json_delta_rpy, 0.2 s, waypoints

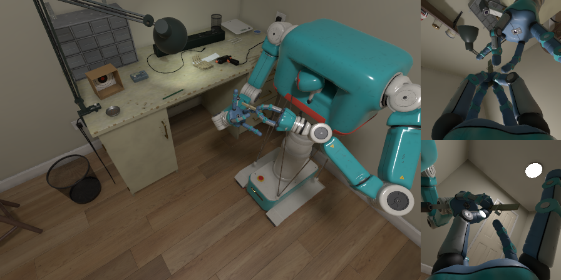R 412 -42 966, -8 69 72, 99 15 -3, 14, tips 0 -14 123, 96 0 108, 0 14 124, -91 0 113. L 398 -15 993, 48 -87 7, -4 -10 -99, 4, tips 0 8 123, 5 0 122, 0 -9 123, -4 0 123. Camera 881 372 1540, -37 -52 -77, -82 57 1

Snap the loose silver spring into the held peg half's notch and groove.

{"right": {"position": {"x": 2.1, "y": -0.6, "z": -1.5}, "rotation": {"roll": -1.0, "pitch": -0.5, "yaw": 11.0}, "grip": 0.09, "thumb": {"thumb_x": 0.0, "thumb_y": 0.5, "thumb_z": -0.3}, "index": {"index_x": -0.3, "index_y": 0.0, "index_z": 0.7}, "middle": {"middle_x": 0.0, "middle_y": -0.6, "middle_z": -0.5}, "ring": {"ring_x": -4.6, "ring_y": 0.0, "ring_z": -4.5}}, "left": {"position": {"x": -0.1, "y": 0.2, "z": 0.4}, "grip": 0.00, "thumb": {"thumb_x": 1.0, "thumb_y": -24.0, "thumb_z": -18.0}, "index": {"index_x": -26.3, "index_y": 0.0, "index_z": -20.4}, "middle": {"middle_x": 3.0, "middle_y": 37.0, "middle_z": -38.0}, "ring": {"ring_x": 34.0, "ring_y": 0.0, "ring_z": -35.0}}}
